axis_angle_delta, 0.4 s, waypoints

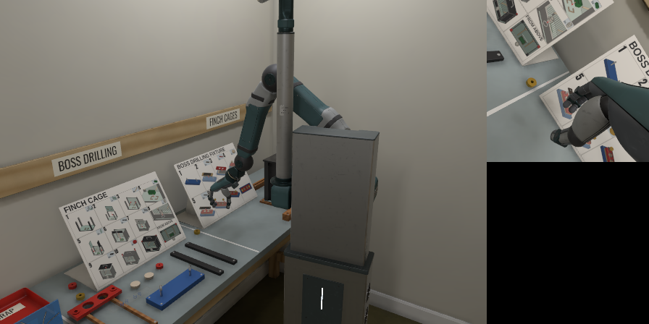R 95 511 105, 13 1 -99, -9 100 -1, 46, tips 15 16 125, 21 77 126, 4 77 125. Base. Camera -1234 -264 798, 85 43 -31, 44 -90 -2

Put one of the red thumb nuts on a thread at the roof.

position: -0.1 0.0 0.0; rotation: 0.00 -0.95 -0.32 0.1; gripper: 4.6; thumb: 0.0 0.0 0.0; index: 0.0 0.0 0.0; middle: 0.0 0.0 0.0
base: -6.8 -0.1 1.2
